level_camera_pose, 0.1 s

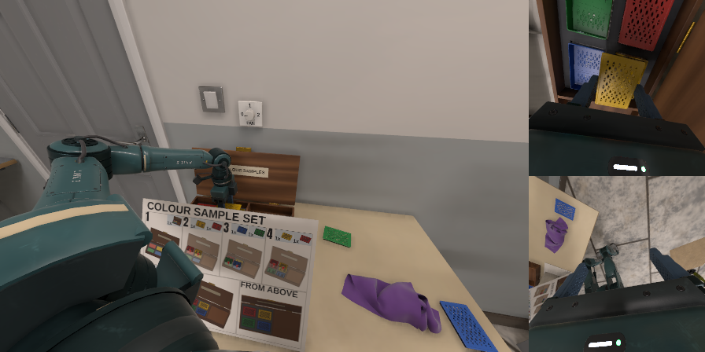R 502 133 -115, -1 100 0, 50 0 -87, 110. L -142 468 498, 1 100 0, 18 0 98, 64. Base. Head 40 33. Camera 548, 0 55 84, 100 0 0
R625533221499600500550500413110 L464617374501600500518500598064 B500500500 E500500

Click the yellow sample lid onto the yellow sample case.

R626533221499600500550500413110 L461618376500600500518500598056 E499500
